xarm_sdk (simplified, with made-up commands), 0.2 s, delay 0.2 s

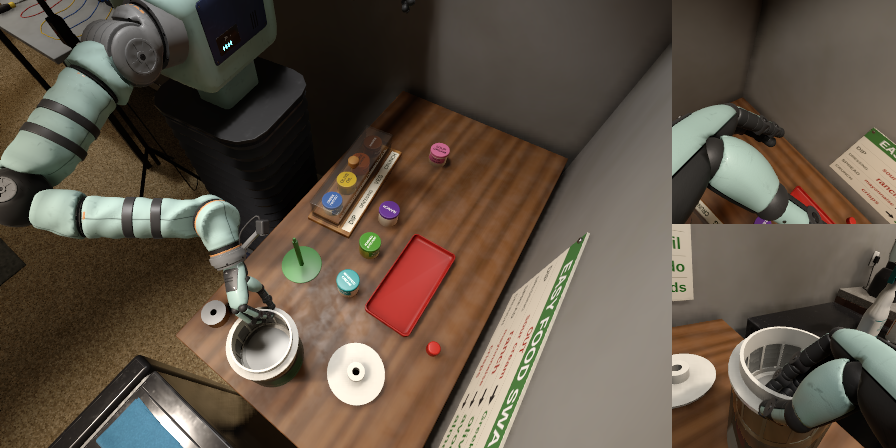R 437 -451 139, 55 10 -83, 35 -93 12, 4, tips 13 28 105, 18 44 105, 4 45 106. L 432 -30 512, 57 -65 -51, -57 -76 32, 81, tips 13 10 103, 18 -89 104, 3 -89 105. Camera 667 -538 778, -29 43 -86, 86 51 -4
right.set_servo_cartesian([437.2, -451.2, 139.5, 171.6, -33.1, 25.5])
right.set_gripper_position(42)
right.move_thumb(12.9, 27.8, 104.5)
right.move_index(17.9, 44.3, 105.2)
right.move_middle(4.0, 44.5, 105.6)
left.set_servo_cartesian([432.4, -30.1, 511.8, 147.9, -53.2, -10.5])
left.set_gripper_position(850)
left.move_thumb(12.7, 10.3, 103.3)
left.move_index(17.8, -89.0, 104.3)
left.move_middle(3.4, -89.5, 105.3)

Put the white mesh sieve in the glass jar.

right.set_servo_cartesian([437.2, -451.8, 136.5, 171.5, -33.1, 25.5])
right.set_gripper_position(0)
right.move_thumb(13.2, 34.7, 102.5)
right.move_index(17.0, 39.8, 103.8)
right.move_middle(4.1, 42.2, 104.6)
left.set_servo_cartesian([432.2, -29.8, 511.9, 147.9, -53.2, -10.5])
